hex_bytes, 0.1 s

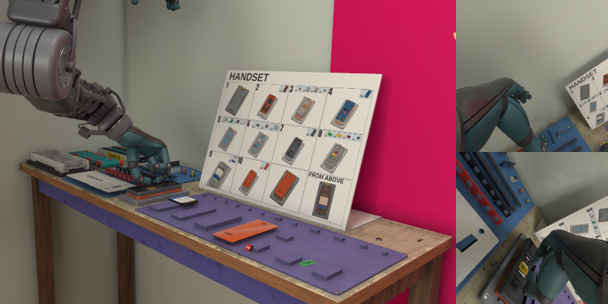R -160 267 1031, 30 90 -32, 72 0 69, 6, tips 18 32 106, 18 62 108, 7 43 73, -10 40 65. L -177 -149 1178, 0 100 0, -73 0 -69, 96, tips 15 12 123, 21 -106 124, 4 -106 125, -13 -107 122. Base. Camera 296, 0 18 98, 100 -2 0

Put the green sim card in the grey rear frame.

7F57FF7F8800800800F0A800800800800800800800800800800800800800800800800800800000800800800800800800800800800800800800800800800
